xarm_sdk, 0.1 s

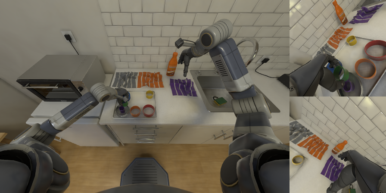R 577 -215 1210, 0 0 -100, 100 0 0, 96, tips 15 -12 123, 21 106 124, 4 106 125, -13 107 122, -28 104 102. L 493 141 1007, 0 0 -100, -94 35 0, 43, tips 15 -17 124, 24 -75 125, 7 -75 125, -10 -43 56, -22 -42 51. Base. Head 0 52. Camera 110 0 1540, 62 0 -78, 0 -100 0
right.set_servo_cartesian([577.1, -215.2, 1210.1, -179.9, 0.0, 90.0])
right.set_gripper_position(850)
right.move_thumb(14.9, -12.0, 123.1)
right.move_index(21.1, 105.6, 124.2)
right.move_middle(3.9, 106.3, 125.3)
right.move_ring(-12.6, 106.7, 121.6)
right.move_little(-28.2, 104.4, 102.2)
left.set_servo_cartesian([492.7, 140.5, 1007.1, -179.8, 0.1, -110.2])
left.set_gripper_position(382)
left.move_thumb(14.8, -16.9, 124.4)
left.move_index(24.1, -74.9, 125.2)
left.move_middle(6.6, -75.2, 125.3)
left.move_ring(-10.1, -43.2, 55.7)
left.move_little(-21.9, -41.6, 50.9)
base.move(0.0, 0.0, 0.0)
head.move(-0.1, 51.5)

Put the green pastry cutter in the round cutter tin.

right.set_servo_cartesian([577.2, -215.3, 1209.9, -179.9, 0.0, 90.0])
left.set_servo_cartesian([472.7, 156.7, 1004.6, -180.1, 0.1, -110.3])
left.set_gripper_position(249)
left.move_thumb(15.2, -28.0, 123.3)
left.move_index(23.6, -69.9, 124.3)
left.move_middle(6.5, -69.7, 124.2)
left.move_ring(-10.2, -43.5, 55.5)
left.move_little(-21.5, -41.6, 50.9)
